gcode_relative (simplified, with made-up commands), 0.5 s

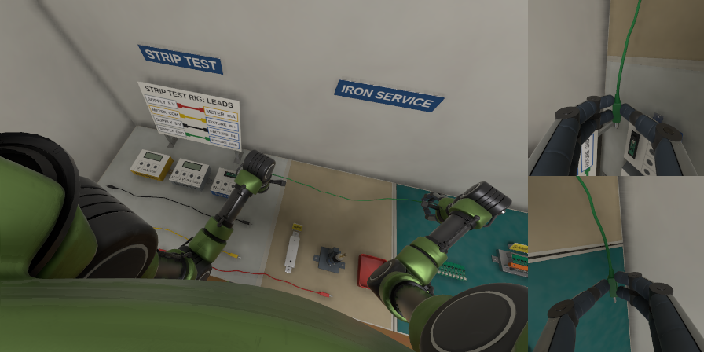R 529 -504 158, 59 1 -81, 81 -1 59, 6, tips 0 -16 146, 12 6 146, -12 7 146. L 491 106 163, 64 0 -77, -77 0 -64, 6, tips 0 13 145, 12 -11 146, -12 -9 146. Base. Camera 96 7 935, 44 12 -89, 26 -97 -1

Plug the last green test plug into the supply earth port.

T1 G91 G1 X-0.6 Y1.2 Z1.2 A-0.3 B0.0 C0.0 S0.3
T2 G91 G1 X-0.5 Y1.3 Z0.1 A0.0 B0.0 C0.0 S0.0
M100 (base) -19.0 97.7 -0.1
